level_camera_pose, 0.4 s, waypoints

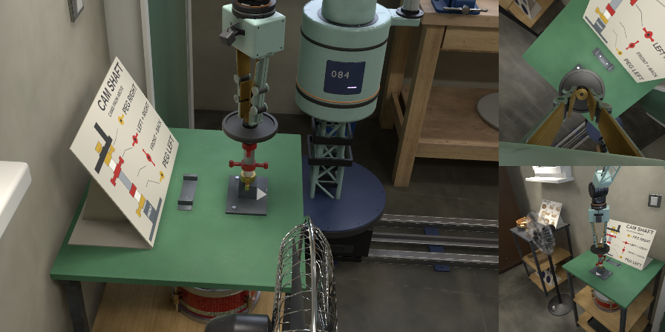R 25 730 1219, 0 100 0, -59 0 81, 29. Camera 979, 2 59 81, 100 -3 0
R506683555500600500441500581029

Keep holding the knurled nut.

R506683555500600500406500533044
